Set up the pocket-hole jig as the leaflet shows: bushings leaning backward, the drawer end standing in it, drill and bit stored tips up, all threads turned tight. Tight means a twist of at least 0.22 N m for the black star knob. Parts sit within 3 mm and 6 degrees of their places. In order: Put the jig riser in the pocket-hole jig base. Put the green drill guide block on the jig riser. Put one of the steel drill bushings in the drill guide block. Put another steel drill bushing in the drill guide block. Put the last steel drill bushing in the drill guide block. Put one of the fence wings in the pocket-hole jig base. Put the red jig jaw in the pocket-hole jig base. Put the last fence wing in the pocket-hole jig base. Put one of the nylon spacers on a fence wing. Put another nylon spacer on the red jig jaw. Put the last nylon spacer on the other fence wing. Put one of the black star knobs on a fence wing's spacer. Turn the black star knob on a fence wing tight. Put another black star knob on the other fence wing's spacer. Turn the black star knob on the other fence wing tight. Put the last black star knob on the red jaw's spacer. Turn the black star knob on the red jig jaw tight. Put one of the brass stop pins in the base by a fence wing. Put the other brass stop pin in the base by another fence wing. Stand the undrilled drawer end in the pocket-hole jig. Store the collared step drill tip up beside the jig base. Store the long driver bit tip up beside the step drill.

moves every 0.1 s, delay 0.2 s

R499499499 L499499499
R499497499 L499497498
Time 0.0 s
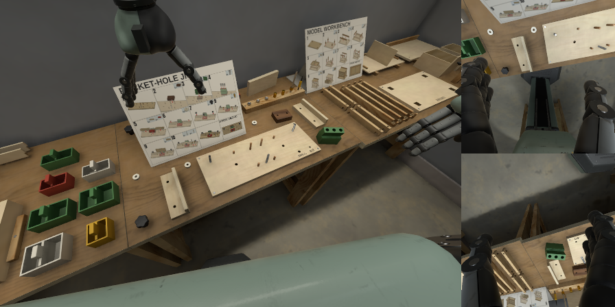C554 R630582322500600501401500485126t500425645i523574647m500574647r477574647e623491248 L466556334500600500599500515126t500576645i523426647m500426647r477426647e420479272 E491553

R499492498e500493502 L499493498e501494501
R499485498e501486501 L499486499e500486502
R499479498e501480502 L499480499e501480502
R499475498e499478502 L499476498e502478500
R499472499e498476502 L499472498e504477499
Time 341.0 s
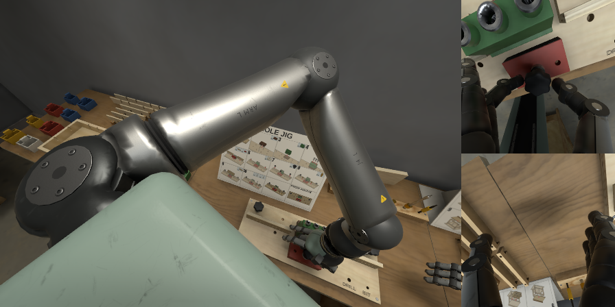C553 R659651245500600500426500567126t500425645i523574647m500574647r477574647e633544185 L564659272500600500566500425040t500529645i523412641m500472647r477416642e532540320 E542553

L498499500500478499500i500495496r500491493
L498499500500457500500i500496497r500494495
L499499500500449500500i500496497
L499500500500447500500
L499500500500445500500i500496496
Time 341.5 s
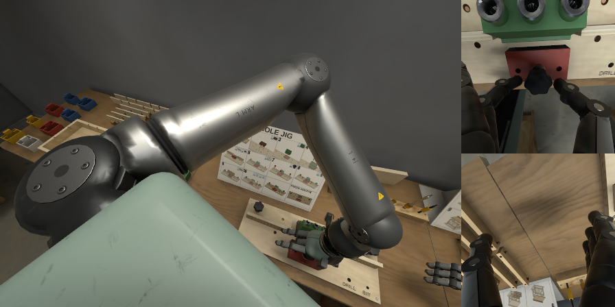C553 R659651245500600500426500567126t500425645i523574647m500574647r477574647e633544185 L563658272500600500591500459043t500531645i523403634m500470647r477399630e531544323 E542553

L499499500500445500500i500496496
L499499500500446500500
L498499500500448500500e497514503
L498499500500448500500
L498500500500446500500e499503501
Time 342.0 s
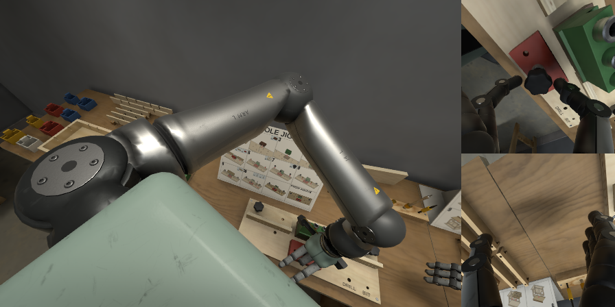C553 R659651245500600500426500567126t500425645i523574647m500574647r477574647e633544185 L563659272500600500582500557043t500531645i523398629m500470647r477398629e529554326 E542553

L499500500500447500500e500499500
L499499500500447500500e501497499
L499499500500447500500e500499500
L499499500500447500500e499503501
L499499500500446500500e500500500
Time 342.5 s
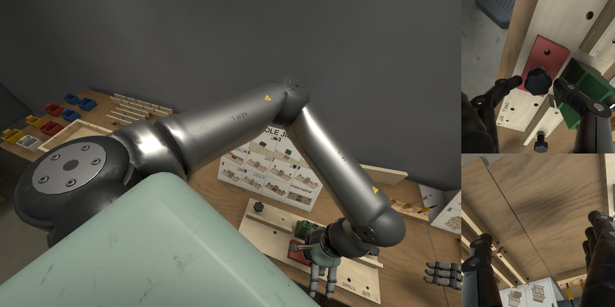C553 R659651245500600500426500567126t500425645i523574647m500574647r477574647e633544185 L563659272500600501496499600043t500531645i523397629m500470647r477398629e528556327 E542553

L498499500500446500500e499502501
L498499499500447500500e500499500
L498500499500450500500e500499500
L499500500500469500500
L499499500
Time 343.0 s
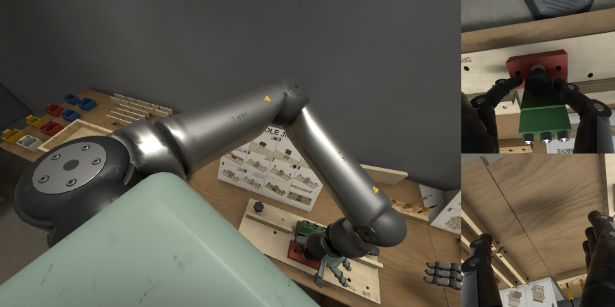C553 R659651245500600500426500567126t500425645i523574647m500574647r477574647e633544185 L563659272499600501413499549043t500531645i523397629m500470647r477398629e528556327 E542553

L498499500
hold
L498499500500500500500
hold
Lt500497500m500504500
L499500500t500496500m500505500
Lt500496500m500505500
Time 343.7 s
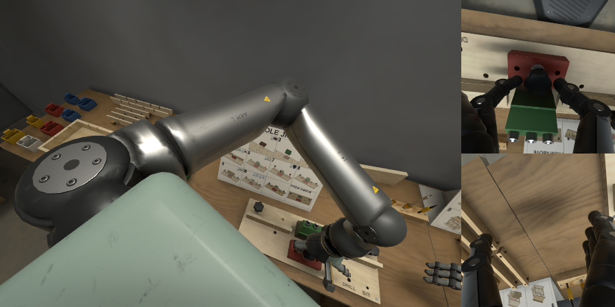C553 R659651245500600500426500567126t500425645i523574647m500574647r477574647e633544185 L563659272499600500405499533043t500531645i523397629m500470647r477398629e528557327 E542553

Lt500496500m500505500
Lt500496500m500505500
Lt500496500m500505500
Lt500500501m500502499
Lt500496499i500502502m500509497r500501502
Lt500491497i500505504m500516494r500504504
Lt500487496i500506505m500520493r500506505
L498499500500512500500i500506505r500506505
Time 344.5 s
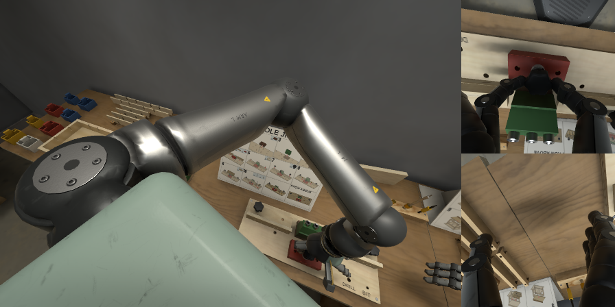C553 R659651245500600500426500567126t500425645i523574647m500574647r477574647e633544185 L564659272499600500405499533032t500526645i523397629m500477647r477398629e528557327 E542553

L498499500500534500500i500506505m500520493r500506505
L498499499500549500500t500488496i500506505r500506505e505485495
Re501501503 L498499500500553499500i500507505r500507505
L498499500500554500500i500507504
L498500500500554500500i500507504
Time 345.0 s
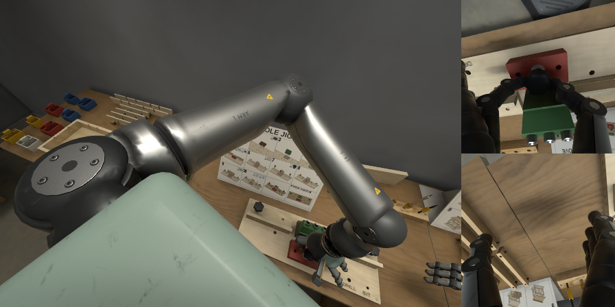C553 R659650245500600500426500567126t500425645i523574647m500574647r477574647e633544184 L564658272499600501428499569029t500525645i523406636m500478646r477405636e529552326 E542553

L498499500500553500500i500507504r500504502
L498499500500554500500i500507504r500505503
L498499500500554500500i500507504r500505503
L498499500500554499500r500505503e501494498
L499499500500554499500
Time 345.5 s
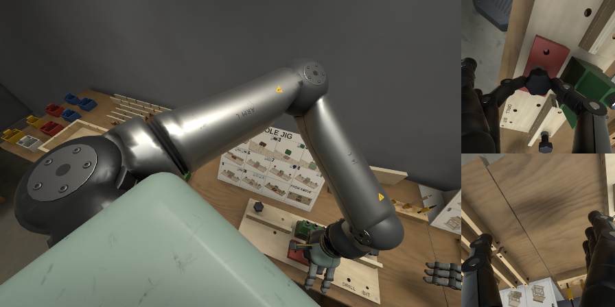C553 R659651245500600500426500567126t500425645i523574647m500574647r477574647e633545185 L563659272499600501521499598029t500525644i523416642m500478646r477413641e531545322 E542553

L499499500500554500500e500501500
L499499500500554500500
L499499500500554500500e500503500
L499499500500553499500
L499499500500553499500e499501502
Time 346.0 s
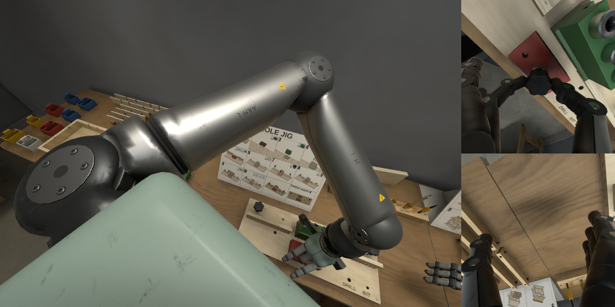C553 R659651245500600500426500567126t500425645i523574647m500574647r477574647e633544185 L563659272500600500594500533029t500525644i523421645m500478646r477418644e532542321 E542553

L499499500500554499500
L499499499500553500500e500501500
L499499499501542500500
L499499499500520500500
hold
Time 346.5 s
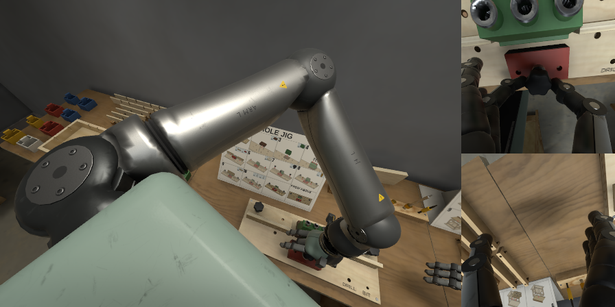C553 R659651245500600500426500567126t500425645i523574647m500574647r477574647e633544185 L563658272500600500573500432029t500525644i523421645m500478646r477418644e532541321 E542553

hold
Lt500491497i500501500m500515495
Lt500497499m500505499
Lt500501500i500499500m500499500
Li500499500
Lt500501500
Lt500502500m500500499
Lt500504500m500498500
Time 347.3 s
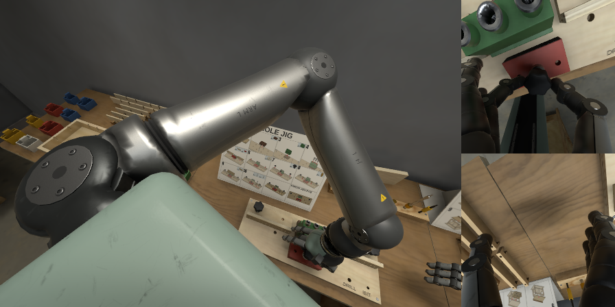C553 R659651245500600500426500567126t500425645i523574647m500574647r477574647e633544185 L563658272500600500566500425033t500526644i523420645m500475647r477418644e532541321 E542553

Lt500505500i500493496m500495500r500493496
Li500487493m500495500r500488493
Li500486492m500497500r500488492
L498499500500497499500i500488492r500490493
L498499500500478499500i500492494r500492494
L499500500500457500500r500492493
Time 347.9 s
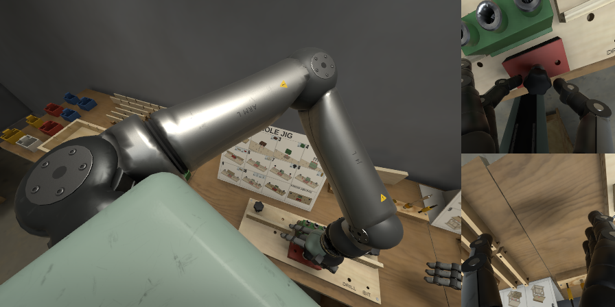C553 R659651245500600500426500567126t500425645i523574647m500574647r477574647e633544185 L563658272500600500567500425042t500531644i523408638m500470647r477407637e532541321 E542553

L499500501500449500500i500496496r500494495
L499499501500448500500i500496497
L499499500500447500500i500496497r500496496
L498499500500447500500r500498498
L498499500500447500500
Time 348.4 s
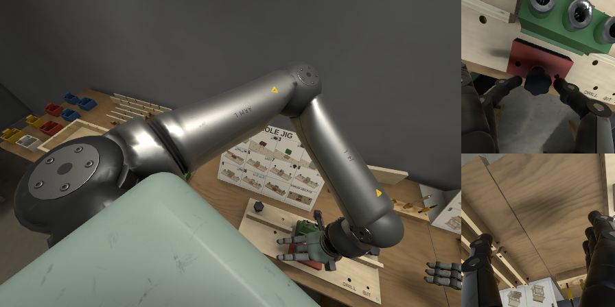C553 R659651245500600500426500567126t500425645i523574647m500574647r477574647e633544185 L564658272500600500600500499043t500531644i523403634m500470647r477399631e530548325 E542553

L499500500500446500500i500497497r500497497
L499500500500446500500e499510500
L498499499500448500500i500498498e502499497
L499499499500448500500
L499500500500446500500e501499499
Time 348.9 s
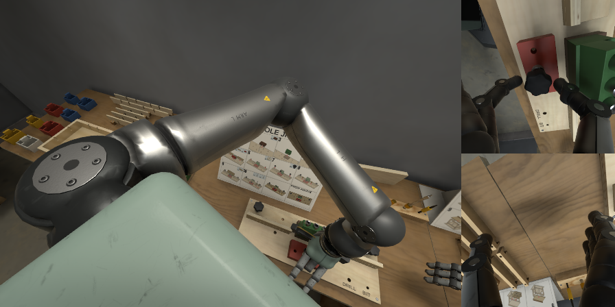C553 R659651245500600500426500567126t500425645i523574647m500574647r477574647e633545185 L563659272500600501554500584043t500531644i523399630m500470647r477400631e528557327 E542553

L498500500500447500500e501499499
L498498500500447500500e501499499
L498499500499446500500e500501500
L499499500500446500500e499502501
L499499500500447500500e501499499
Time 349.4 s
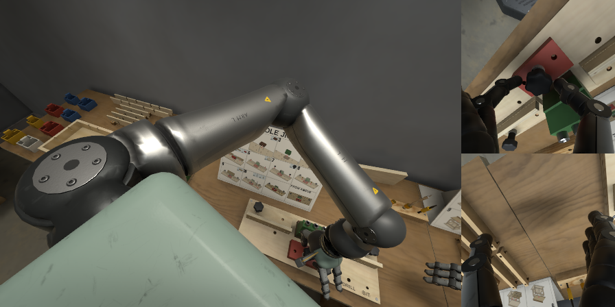C553 R659651245500600500426500567126t500425645i523574647m500574647r477574647e633544185 L563659272499600501457499590043t500531644i523398629m500470647r477400631e528557327 E542553

L498500500500451500500
L498499500500470500500
hold
hold
L499500500500500500500
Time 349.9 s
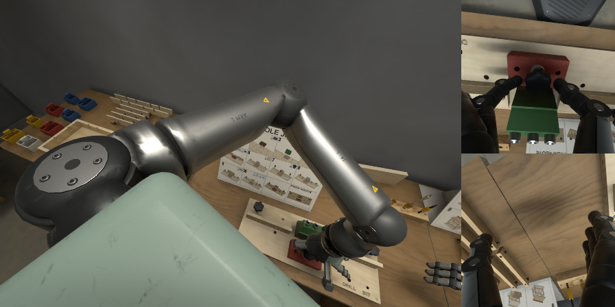C553 R659651245500600500426500567126t500425645i523574647m500574647r477574647e633544185 L563659272499600500406499534043t500531644i523398629m500470647r477400631e528558327 E542553

hold
L498499499t500499500m500502500r500497498
Lt500496500m500505500
hold
Lm500505500
Lt500496500m500505500
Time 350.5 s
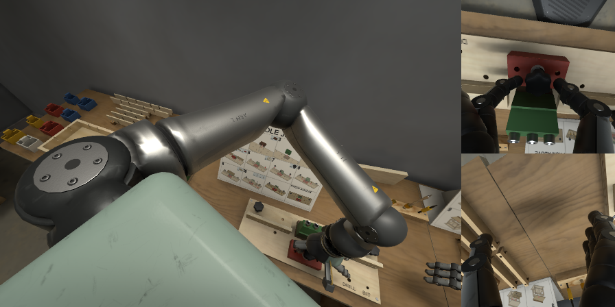C553 R659651245500600500426500567126t500425645i523574647m500574647r477574647e633544185 L563659272499600500406499534041t500530644i523398629m500472647r477399630e528558327 E542553

Lt500496500m500505500
Lm500499500
Lt500499500m500504499
Lt500495499i500503503m500511497r500503503
L499500500t500490497i500506505m500519494r500506505
L499500500500504499500t500488496m500521492
L498499500500522499500t500487496i500506505m500520493r500506505e503491497
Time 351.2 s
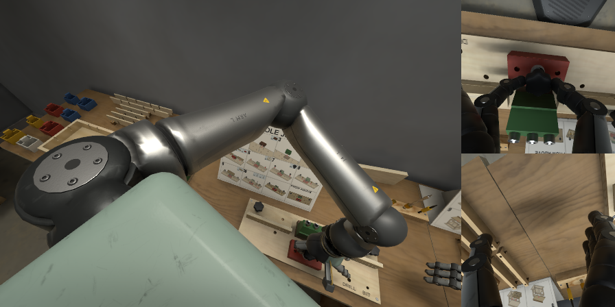C553 R659651245500600500426500567126t500425645i523574647m500574647r477574647e633544185 L563659272499600500406499534031t500526645i523398630m500477647r477398630e528558327 E542553

L498499500500542500500i500506505r500506505
L498500500500552500500i500507505r500507505
L498499500500553500500e505485495
L499499500500553500500i500504503r500505503
L499499500500553500500i500505503r500506504e505484493
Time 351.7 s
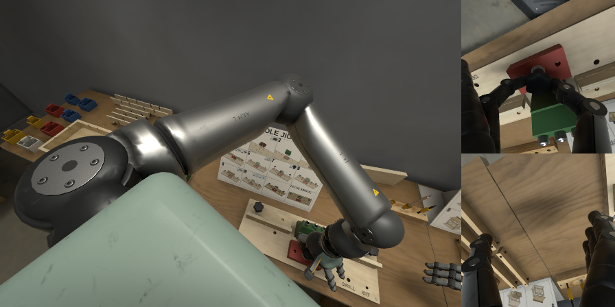C553 R659652245500600500426500567126t500425645i523574647m500574647r477574647e633545185 L563660272499600500445499583029t500525644i523408638m500478646r477408638e529554326 E542553

L499499500500554500500i500505503r500507504
L499499500500553500500i500502501e505482492
L499499500500554499500i500502501r500503501
L499500500500553499500i500503501r500502501e501495498
L499499500500554500500r500503501e500500500
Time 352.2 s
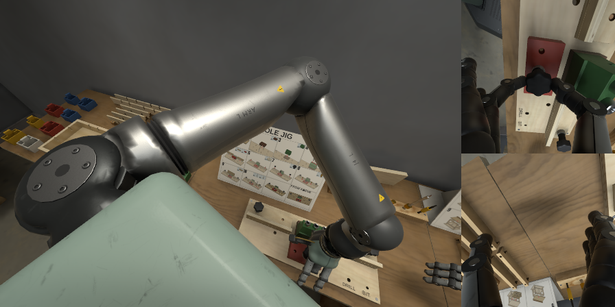C553 R659652245500600500426500567126t500425645i523574647m500574647r477574647e633545185 L563659272499600501541500591029t500525644i523414642m500478646r477417643e532545322 E542553

L499499500500554500500i500503502r500504502e499502502
L499500499500552500500i500504502e501500498
L499499499500553500500e500501500
L499499499500553499500i500501500r500502501e500500500
L499499499500553499500i500501500e500501500
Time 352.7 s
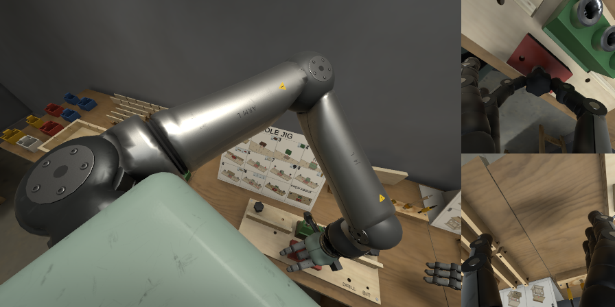C553 R659651245500600500426500567126t500425645i523574647m500574647r477574647e633544185 L563659272500600500599500513029t500525644i523419644m500478646r477421645e532542321 E542553

L499499499500553500500i500502500e501499498
L499499499500549500500e500502500
L499499499500530499500
L498499499500511499500
hold
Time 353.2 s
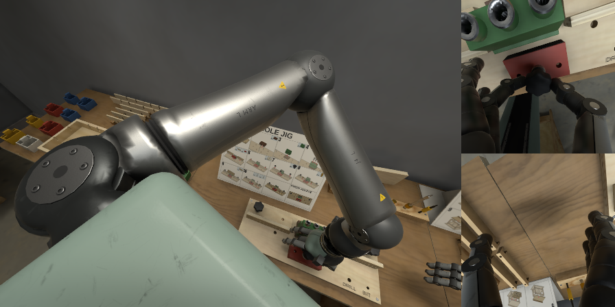C553 R659651245500600500426500567126t500425645i523574647m500574647r477574647e633544184 L563659272500600500569500427029t500525644i523422645m500477646r477422645e532542321 E542553

hold
Lt500491497m500515495
Lt500497499m500505499
Lt500501500m500499500
L498500499
Lt500501500
Lt500501500m500500499
Lt500504500i500497499m500497500r500497499
Lt500507500i500490495m500495500r500490495
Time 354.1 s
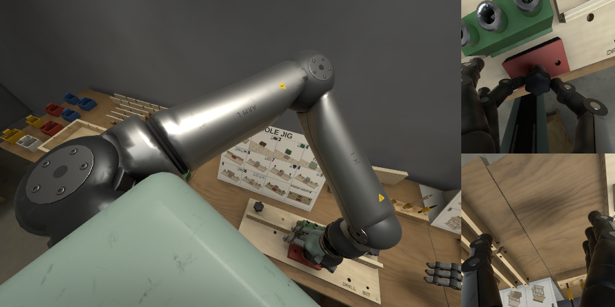C553 R659651245500600500426500567126t500425645i523574647m500574647r477574647e633544185 L563659272500600500566500425033t500526644i523423645m500475647r477422645e532542321 E542553

L499499500t500505500i500486493m500495500r500486492
Li500486492m500497500r500487492
L499499500500496500500i500487492m500499500r500488492
L499499500500478500500i500489492r500489491
L499499500500458500500i500491493r500491493
L498499500500448500500
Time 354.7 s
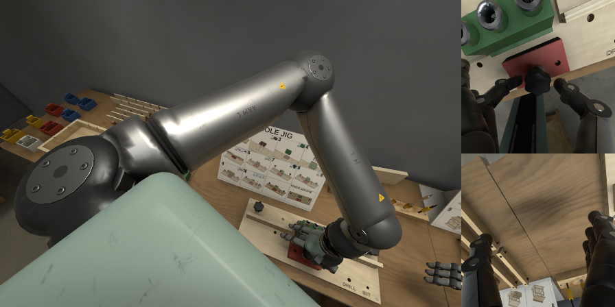C553 R659651245500600500426500567126t500425645i523574647m500574647r477574647e633544185 L563659272500600500568500426043t500531644i523407637m500470647r477407637e532542322 E542553

L498500500500446500500i500496497
L499500500500447500500i500498498r500497497
L499499500500448500500
L498499500500446500500
L498499500500448500500r500497497
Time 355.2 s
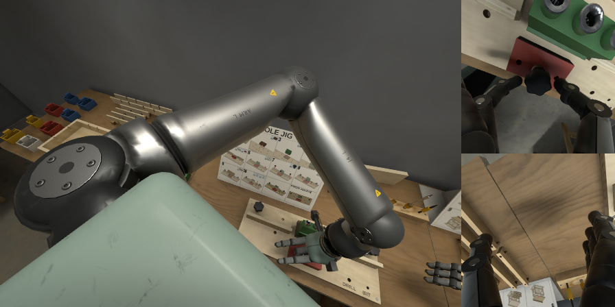C553 R659651245500600500426500567126t500425645i523574647m500574647r477574647e633544185 L564659272500600500600500508043t500531644i523398630m500470647r477398630e530551325 E542553

L499500500500448500500e499503501
L499500500500447500500e501497499
L499499500500448500500e501502498
L499499500500447500500e500500500
L498499500500447500500
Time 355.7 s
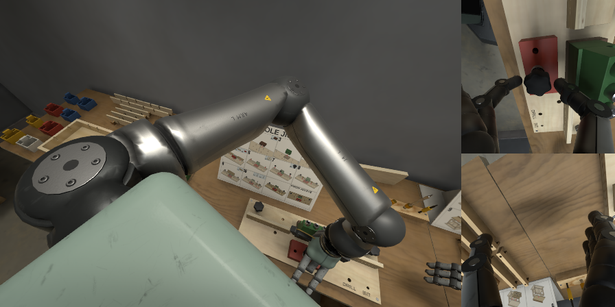C553 R659651245500600500426500567126t500425645i523574647m500574647r477574647e633544185 L563659272500600500547500588043t500531644i523398629m500470647r477400631e528556327 E542553

L498499499500447500500e501498499
L498499500500446500500
L498499500500448500500e500499500
L498500500500447500500e500499500
L499499500500451500500
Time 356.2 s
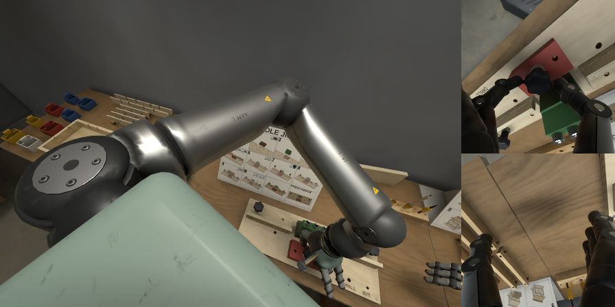C553 R659651245500600500426500567126t500425645i523574647m500574647r477574647e633544185 L563659272499600501442499581043t500531644i523397629m500470647r477399631e528557327 E542553

L499499500500470500500
L499500500500490500500
hold
L498499499
Lt500499500m500502500r500498498
